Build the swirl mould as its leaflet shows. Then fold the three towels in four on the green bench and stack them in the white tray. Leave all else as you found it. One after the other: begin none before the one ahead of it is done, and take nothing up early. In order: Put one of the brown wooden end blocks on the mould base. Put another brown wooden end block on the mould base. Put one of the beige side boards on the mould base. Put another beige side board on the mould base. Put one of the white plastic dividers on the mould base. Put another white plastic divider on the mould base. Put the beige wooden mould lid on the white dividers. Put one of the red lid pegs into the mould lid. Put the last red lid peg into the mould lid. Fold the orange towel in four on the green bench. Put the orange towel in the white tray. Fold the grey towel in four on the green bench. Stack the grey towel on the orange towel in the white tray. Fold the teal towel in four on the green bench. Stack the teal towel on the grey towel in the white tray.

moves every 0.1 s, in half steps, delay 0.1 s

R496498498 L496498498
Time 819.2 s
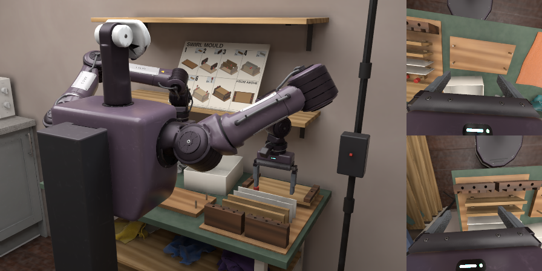C517 R556637534500600500412500548110e560540464 L477629599500600500412500548110e405543586

L497490501503500497500
L500476504511500494500e492474488
L503458508520500489500e485462480
L505444513526500485500e476466481
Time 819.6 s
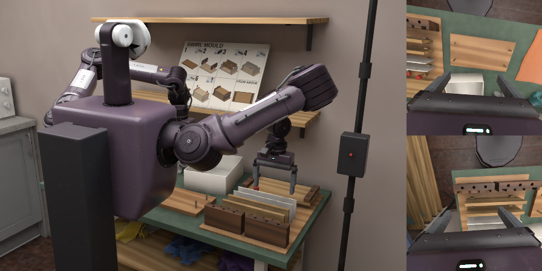C517 R556637534500600500412500548110e560540464 L477627599502600504412500548110e403541585

L508438517527500483500
L509436519529500484500
L510436522529500484500
L512434523529500484500
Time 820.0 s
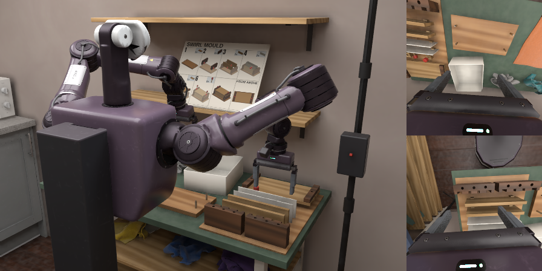C517 R556637534500600500412500548110e560540464 L480612604515595527412500548110e397534581

L511434525529500484500e484476482
L511434525529500484500
L511434525529500484500
L511434525529502484500
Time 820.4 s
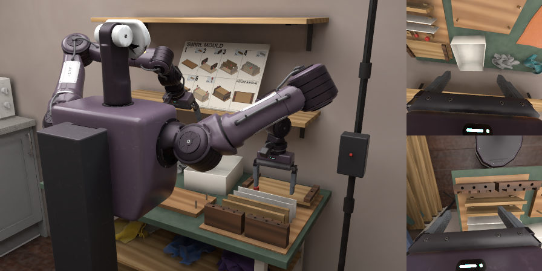C517 R556637534500600500412500548110e560540464 L483597609525584547412500548110e392529577

L512432527530502482500
L513432530530500482500
L515434531529500484500
R498498499 L516432533529502484500
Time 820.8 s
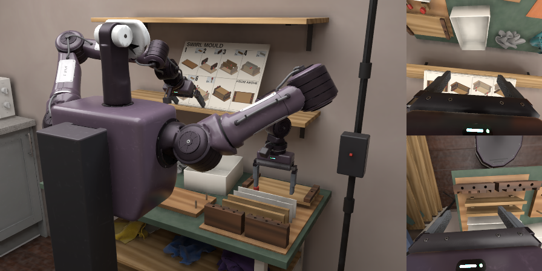C517 R556637534500600500412500548110e560540464 L487583616536568564412500548110e389527574

L517430536529502484500
L517430536530502482500
L519432537530502482500e497498497
L518432538528502482500e501498498
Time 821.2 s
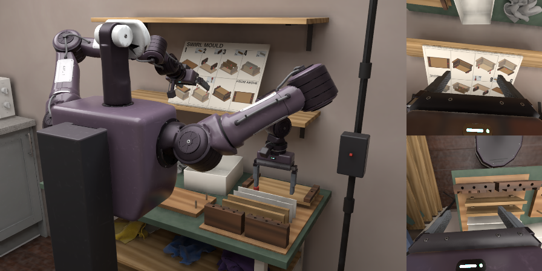C517 R556637534500600500412500548110e560540464 L491569623543550575413500550110e387526574

L518434538527502483500e504500502
L515442535523500486500
L512454527520500489500
L508466517514502493500
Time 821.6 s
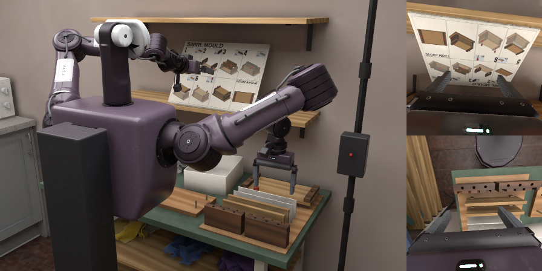C517 R556637534500600500412500548110e560540464 L495555632548529583414500550110e387525573

L502478510509500495500
L497490501503500497500
L496498498
hold
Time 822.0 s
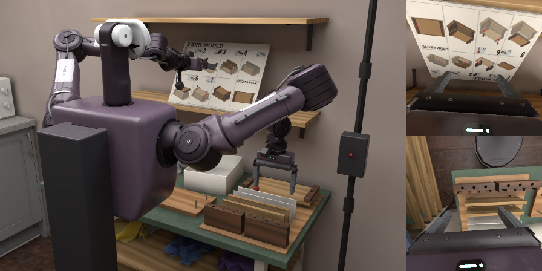C517 R556637534500600500412500548110e560540464 L497550635549521584414500550110e387526573

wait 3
L495498498
hold
L495498496
hold
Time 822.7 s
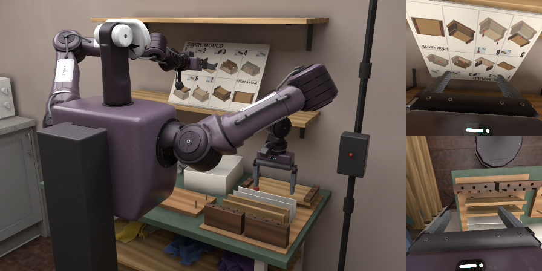C517 R556637534500600500412500548110e560540464 L497550635550521584414500551110e387526574

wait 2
R499498497
R502496496
R505494493501500498500
R509494489
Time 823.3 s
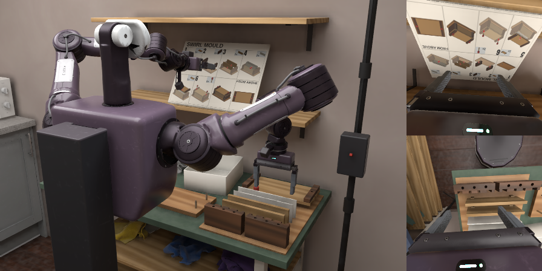C517 R556637534500600500412500548110e560540464 L497550635550521584414500551110e387526574

R515494487501502498500e497496492
R518492484e495492487
R520488480502502496500e495494482
R520488478503502497500e496498479
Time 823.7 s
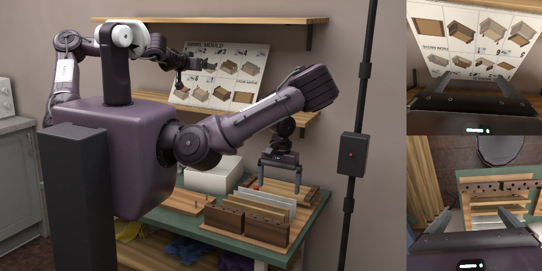C517 R560636531501600501412501548110e560540460 L497550635550521584414500551110e387526573

R524490476503502497500e497500477
R525490472e496500474
R524490471503502499500e494502473
R522490470503502499500e496504470
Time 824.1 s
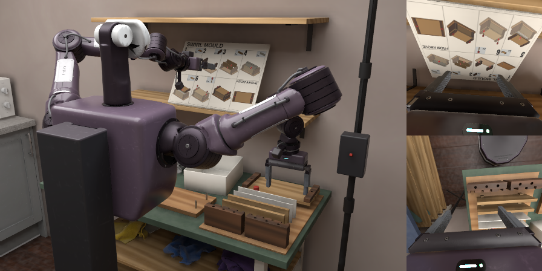C517 R566634526503600503413501549110e559540453 L497550635550521584414500551110e387526574

R521492468503502499500e496506470
R519494467504502500500e495508467
R515498465504500502500e494512464
R512500468504498502500e496516465
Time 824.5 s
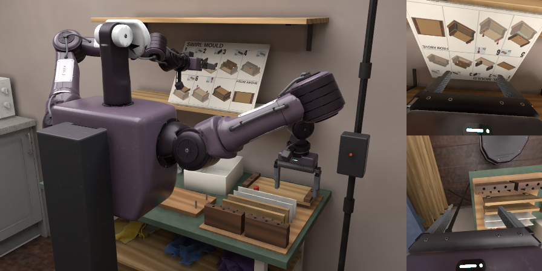C517 R571633519503600506414499551110e558542444 L497550635550521584414500551110e387526574

R508502471505498502500e497520468
R503506473507496505500
R498510475507494505500
R492512479507492505500e499532471
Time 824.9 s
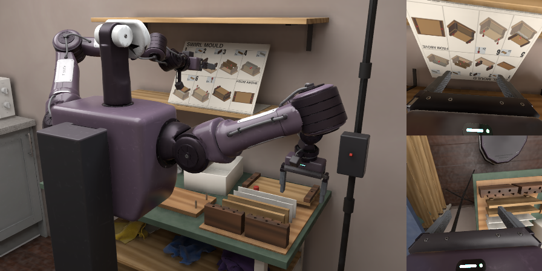C517 R573634513499599510413494549110e556547435 L497550635550521584414500551110e387526574

R485514485506490507500e504540476
R481518489508488508500e504542480
R476520494508486508500e505546483
R472518503508484508500e509550489
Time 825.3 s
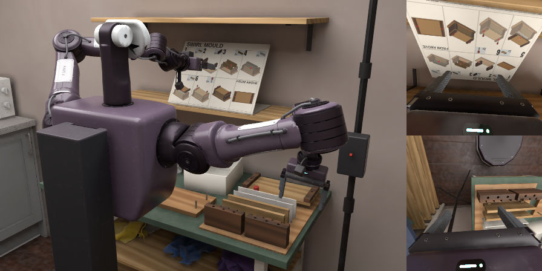C517 R571637510493599515410487541110e556555428 L497550635550521584414500551110e387526574

R468518508509480508500e510550493
R464518513509478508500e511548500
R462518518508476506500e514546504
R460516522509474504500e514546513
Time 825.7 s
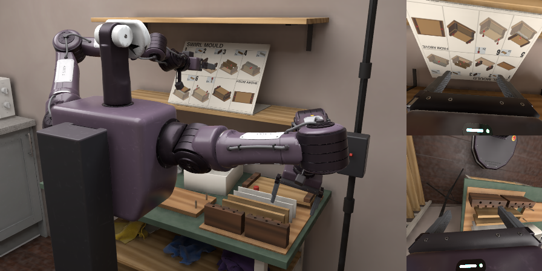C517 R565642511484597520406479526110e557564426 L497550635550521584414500551110e387526574

R456512525509472504500e515544520
R456508526509470504500e516538522
R457506527508468501500e518530528
R457506527507468499500e519526532
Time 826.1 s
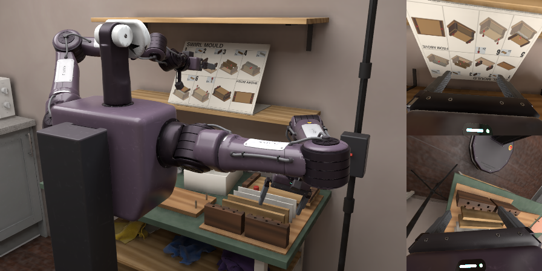C517 R556645517476594523403474504110e560573429 L497550635550521584414500551110e387526574

R460502526507466499500
R464500523505466498500
R467498520504466495500e515516535
R468496519505466493500e515500535 Le504496502
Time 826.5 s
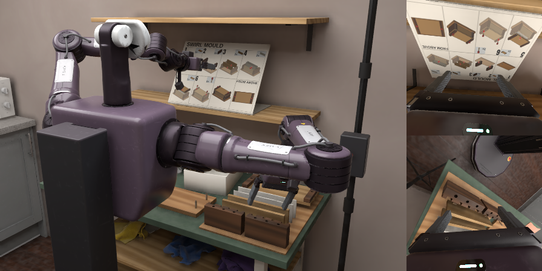C517 R548646523471594520406476477110e564578436 L497550635549521584414500551110e387526574

R473496517504468491500e513494534
R476494516503466488500e514490539 Le504502500
R483492510502468490500e512488533
R488492508500470489500e510484533
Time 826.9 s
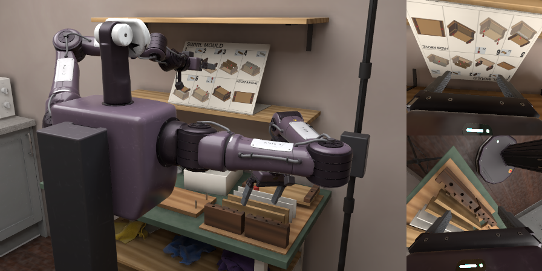C517 R543646526472595516412482456110e566577443 L497550634550521584414500551110e387525573

R491494505499472487500e509480534
R497490503499474487500e507476529
R500490500499474488500e506478527
R503490497499476488500e503478523
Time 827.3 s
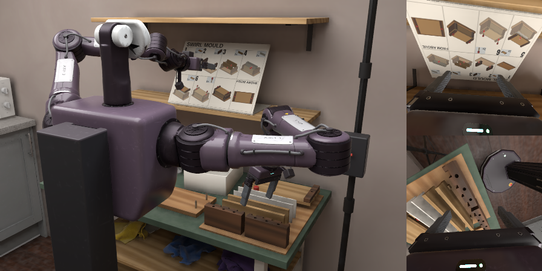C517 R541644528478597510425490435110e568573449 L497550635550521584414500551110e387526573

R506492496497480486500e502472521
R509490495497482486500e500470520
R509488495497484488500e501476518
R510490493496486489500e500476515
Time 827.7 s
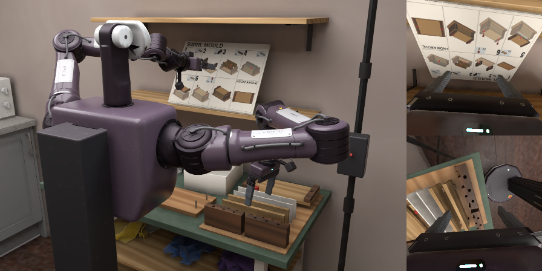C517 R543643528487599506436496423110e568567453 L497550635550521584414500551110e387526573

R511492494498486490500e498480514
R511490496498488490500e499480513
R510490493497490492500e497478512
R510492493497492492500e498482510
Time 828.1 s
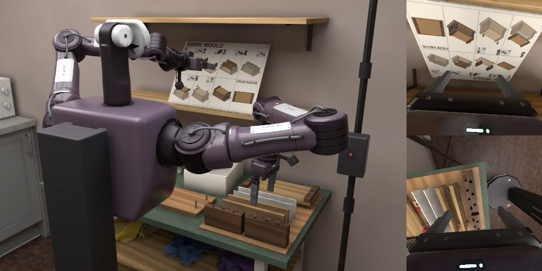C517 R546641527494600502444499417110e568563455 L497550635550521584414500551110e387525573

R507492494499494493500e496482509
R504494495498496495500
R503494497499496497500
R501496498499498497500
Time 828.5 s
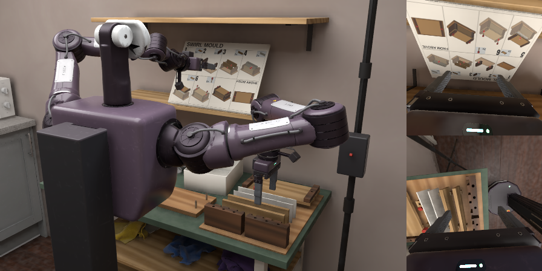C517 R548639526499600500448500414110e567560455 L497550635550521584414500551110e387526573

hold
hold
hold
hold
R495498498
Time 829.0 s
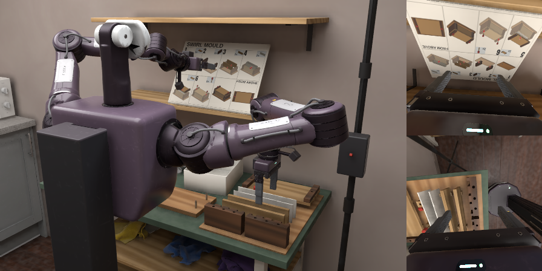C517 R549639526500600500449500414110e567559456 L497550635550521584414500551110e387526573

R495496498
hold
hold
R498500499500500500495 L495502498
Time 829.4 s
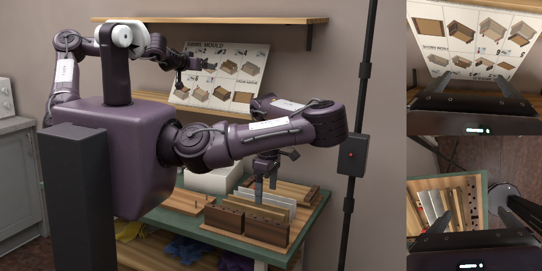C517 R548639525500600500449500414110e567559456 L497550635550521584414500551110e387526573

R499504497 L491514492497506503500
R499508497500500500485 L483530484492512508500
R498512499 L476544476491518511500
R501514498501500498485 L471556472490524513500e445526506
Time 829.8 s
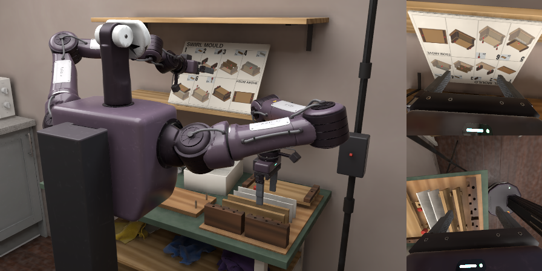C517 R549640525500600500449500414095e567560456 L495555632554526580417498556110e383527574

R501516498 L470562469487526514500e443528506
R501518498500500500490 L469560467486526516500e447532505
R503518499 L470562469486524516500e452534505
R503518499500500500491 L471562472486524516500e457534503
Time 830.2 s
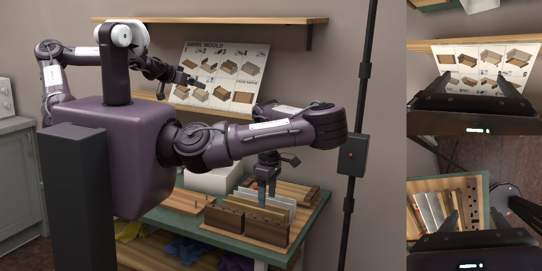C517 R549645525500600500449500414075e567561456 L488569625564540566430496571110e370533575

R503518499 L471560472486526516500e460534502
R501518498500502500490 L470560474486526516500e464534502
R501516498 L469558476486524516500e471532502
R501516498503500499492 L469558476486524516500e476526500
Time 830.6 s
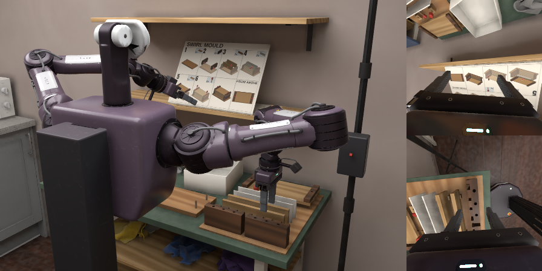C517 R550649525500600499449499414056e568562456 L482583620569554548446496584110e360541575

R500518500 L468558477486524516500e480524500
R499518497500500500500 L470556478487524514500e484522502
R499518497 L471556481492526514500
R498518499 L470556483496528514500
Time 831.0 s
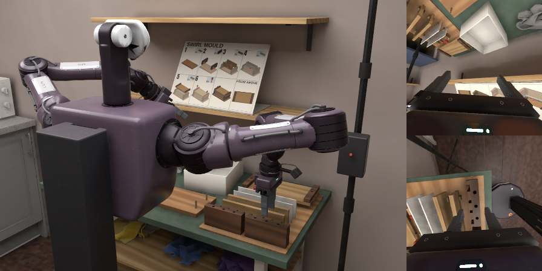C517 R550653525500600500449500414048e568563457 L476596615570566529463499593110e355547575

R498518499 L468556484498528514500e492530508
R498518499 L470552485501528513500e494528508
R499518497 L469552486503528514500e499524508
R499518497 L469552486503528514500e502522510
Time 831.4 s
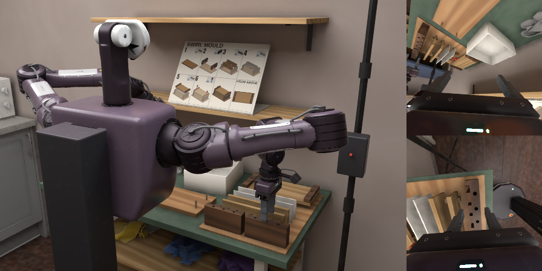C517 R550658526500600500449500414048e568564458 L469608612567573513485497599110e352553575

R499518497 L469552486501528513500e505512509
R499516497 L468554488501530513500
R498518499 L467552490501530513500e512510512
R498518499 L467552490503528514500e514512513
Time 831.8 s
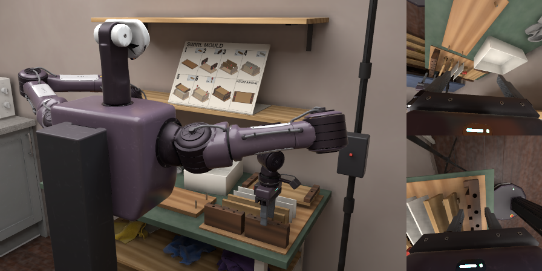C517 R550662525500600500449500414048e569565459 L463621609560580499508495600110e352557577

R499518497 L468550493503528514500
R499518497e502514510 L468550493501528513500
R501518498e503516508 L466550494501528513500e523506517
R499518497e501514507 L467548494503528514500e522512519
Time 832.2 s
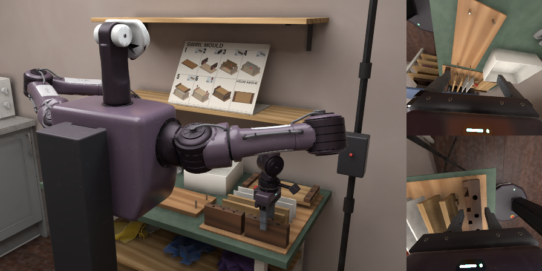C517 R550666525500600500449500414048e569567460 L455632608550586487530496595110e354558579

R498514499e501512507 L471542496501526513500e527504518
R498512499e501510507 L475536498501522512500e526500516
R499510497 L481528498501516507500e519506512
R499506497 L486518498500510504500e518506510
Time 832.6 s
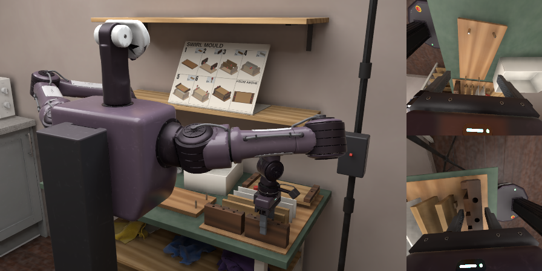C517 R550670526500600500449500414048e569570461 L450642608539590480548499588110e359560582

L492508499501506503500e512502507
hold
hold
hold
hold
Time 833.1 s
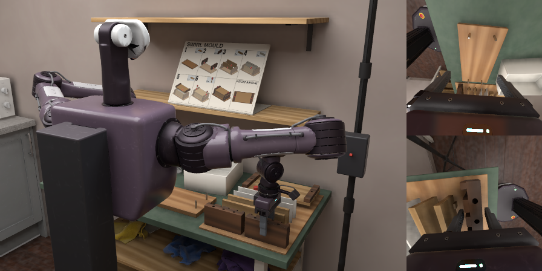C517 R550670525500600500449500414048e569570461 L449643608537590479551500586110e360561583

hold
R501500498 L499496497
hold
L501498498
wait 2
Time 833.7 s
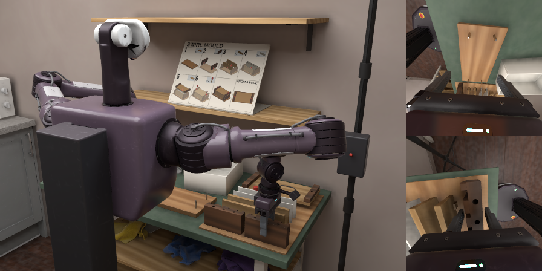C517 R551671525500600500449500414048e569570461 L449643608537590479551499586110e360560583

R499498497500500500460
R499498497500500500460
R498498499500500500460
hold
R499498497500500500467
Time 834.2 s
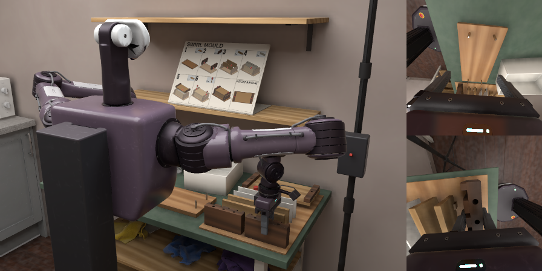C517 R551671525500600500449500414031e569570461 L449643608537590479551499586110e360560583

hold
hold
hold
hold
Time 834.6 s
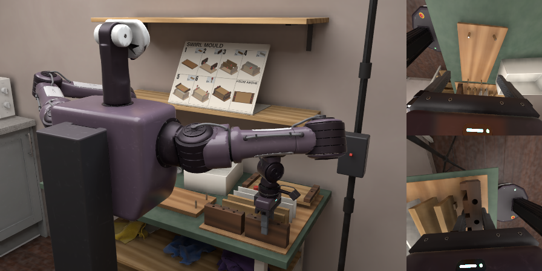C517 R551671525500600500449500414031e569570461 L449643608537590479551500586110e360560583

hold
R500480500
R498456499
R498434499
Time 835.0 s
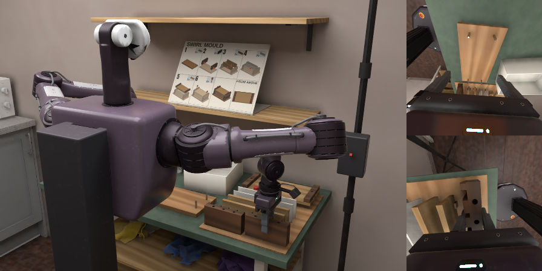C517 R551668525500600500449500414031e569570460 L449643608537590479551500586110e360560583

R496420498
R490416507501496498500
R479422517500490500500
R469442530498484499500e496456544
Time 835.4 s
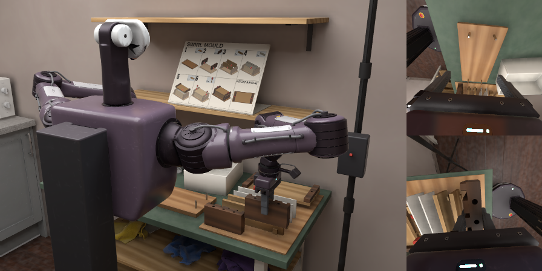C517 R549651527500600501451501413031e569567457 L449643607537590479551499586110e360560583

R464462537498478499500e494450554
R464478537500474500500e493464551
R466492533500470500500
R467498529500468500500
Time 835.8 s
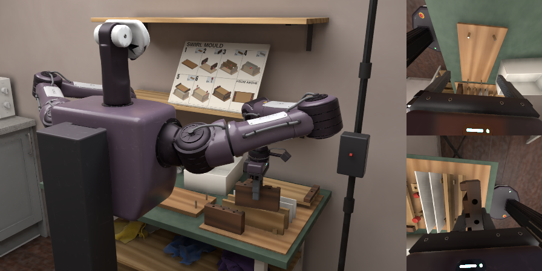C517 R542644535501600500467500406031e567558466 L449643608537590478551500586110e360561583

R469498530502470501500
R468498532502470501500
R467500531500468500500
R467498531500468500500
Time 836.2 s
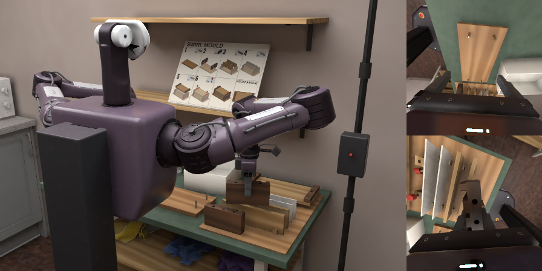C517 R535644542500600500491500400031e566555477 L449643608537590479551499586110e360561583

R468498532502470501500
R468498532502470501500e481486548
R468498534500468500500
R468498534500468500500
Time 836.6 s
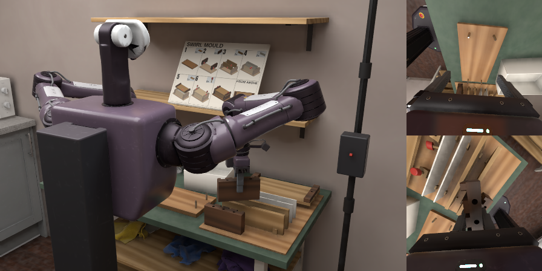C517 R529644549500600500512500401031e562552487 L449643608537590479551499586110e360560583

R466500533500470500500
R465498535502470501500
R465498535502468501500
R465500535500468500500
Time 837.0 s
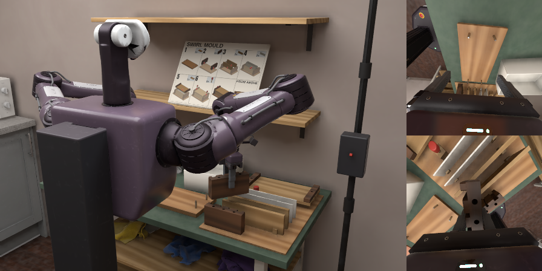C517 R520644558500600500539500408031e558551497 L449643608537590479551500586110e360560583

R464500537501470498500
R463498539503470499500e465492546 L499498497
R463498539502468501500e460492546
R462500538500468500500
